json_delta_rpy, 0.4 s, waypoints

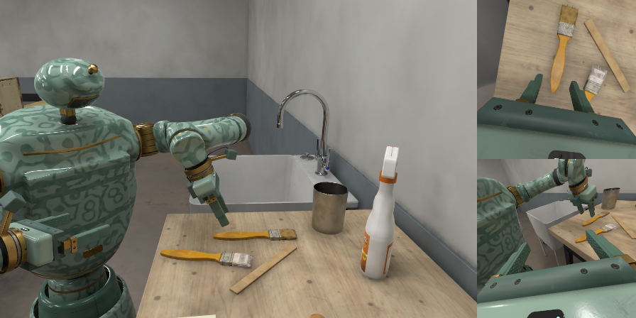R 437 -125 1031, -20 97 -16, 98 21 6, 110. L 526 182 966, 29 30 -91, 70 -72 -1, 54. Camera 1047 -358 1356, -63 72 -31, 75 66 1

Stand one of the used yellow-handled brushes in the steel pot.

{"right": {"position": {"x": 0.0, "y": 0.1, "z": -0.1}}, "left": {"position": {"x": 4.7, "y": 3.7, "z": -15.0}, "rotation": {"roll": -0.1, "pitch": 0.0, "yaw": 0.1}}}
